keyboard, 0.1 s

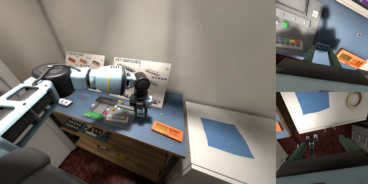R 454 271 81, 0 100 0, 95 0 -32, 110. L 16 418 349, 1 100 -5, 98 -2 -20, 43. Base. Camera 472, 0 60 80, 100 0 0

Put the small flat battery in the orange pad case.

L> d20 s12 k1 e2 x5
